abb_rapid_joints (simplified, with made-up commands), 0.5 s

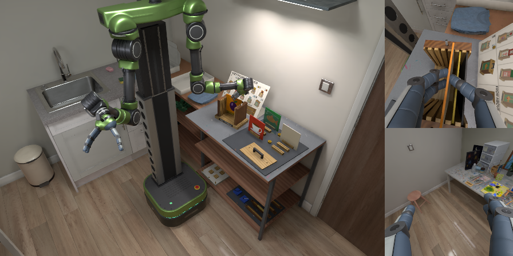R joints 56 11 132 57 -94 77, 472 -558 560, 71 -50 -50, -57 -82 0, 126, tips 0 -75 146, 12 74 147, -12 74 147. L joints 57 -6 99 -47 -88 -150, 128 530 204, -56 -22 -80, -22 97 -11, 0, tips 0 7 144, 12 -7 146, -12 -7 145. Torso joints 842. Base. Camera 1391 -717 1331, -65 43 -63, 58 81 -4
T_ROB_R: MoveAbsJ [55.9,10.5,132.3,57.1,-94.1,77.2], v10, fine, tool0;
T_ROB_R: g_MoveTo 126.1;
T_ROB_R: Set_thumb [0.0,-74.9,145.6];
T_ROB_R: Set_index [11.5,73.7,146.7];
T_ROB_R: Set_middle [-11.5,73.6,146.7];
T_ROB_L: MoveAbsJ [57.2,-5.6,99.2,-46.5,-88.2,-150.5], v10, fine, tool0;
T_ROB_L: g_MoveTo 0.0;
T_ROB_L: Set_thumb [0.0,6.9,144.1];
T_ROB_L: Set_index [11.5,-7.4,146.2];
T_ROB_L: Set_middle [-11.5,-7.3,145.3];
Set_torso [842.0];
Set_base [0.0,0.0,0.0];

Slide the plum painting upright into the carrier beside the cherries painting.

T_ROB_L: MoveAbsJ [57.2,-5.6,97.6,-46.5,-86.9,-149.2], v30, fine, tool0;
T_ROB_L: g_MoveTo 0.3;
T_ROB_L: Set_thumb [0.0,8.2,144.3];
T_ROB_L: Set_index [11.5,-8.4,146.3];
T_ROB_L: Set_middle [-11.5,-8.4,145.4];
Set_base [-0.2,0.1,0.0];
